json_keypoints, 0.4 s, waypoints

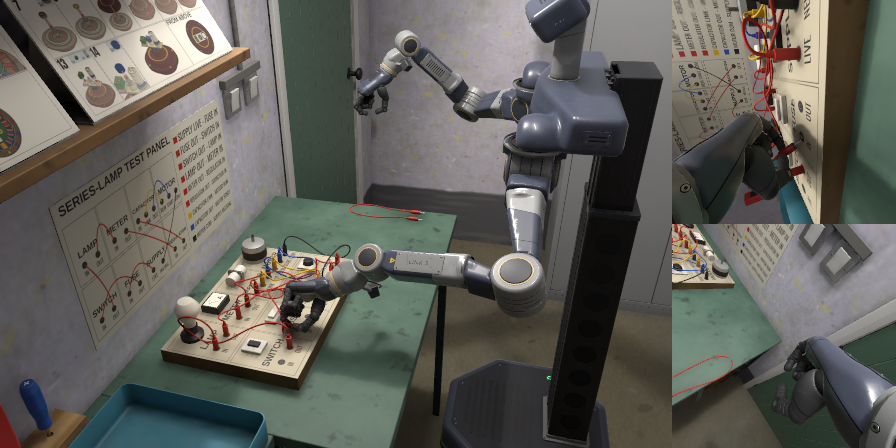R 554 -263 270, 1 0 -100, 90 43 1, 10, tips 17 29 106, 17 65 108, 6 44 74, -10 40 66, -22 39 59. L 546 515 60, 33 72 -61, -91 42 0, 0, tips 16 -37 105, 18 -57 108, 6 -45 63, -10 -43 56, -22 -42 51. Base. Camera 122 1401 874, 28 -82 -50, -95 -30 -5
{"right": {"points": [553.6, -263.6, 390.0, 540.6, -269.9, 269.9, 568.1, -256.9, 270.1], "thumb": [17.3, 29.1, 106.1], "index": [17.4, 65.2, 108.1], "middle": [6.5, 43.8, 74.1], "ring": [-9.8, 40.0, 65.8], "little": [-21.7, 39.5, 59.4]}, "left": {"points": [505.8, 429.3, 133.3, 536.6, 519.7, 59.9, 554.7, 511.3, 59.9], "thumb": [15.9, -36.8, 105.4], "index": [18.4, -56.9, 107.8], "middle": [6.5, -44.7, 62.7], "ring": [-10.0, -42.9, 56.0], "little": [-21.9, -41.8, 50.6]}, "base": [0.0, 0.0, 0.000]}

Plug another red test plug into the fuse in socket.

{"right": {"points": [554.5, -262.9, 390.0, 541.0, -269.9, 270.1, 567.7, -257.2, 270.0], "thumb": [16.9, 29.5, 106.2], "index": [17.1, 65.0, 108.0], "middle": [6.5, 43.9, 74.3], "ring": [-9.9, 40.1, 65.7], "little": [-21.5, 39.5, 59.2]}, "left": {"points": [511.5, 427.4, 136.5, 541.5, 517.1, 62.0, 559.8, 508.6, 61.8], "thumb": [19.7, -50.4, 98.2], "index": [22.2, -42.6, 99.2], "middle": [6.5, -44.6, 63.2], "ring": [-10.1, -43.2, 56.0], "little": [-21.4, -41.4, 50.9]}, "base": [-0.1, -0.2, 0.000]}
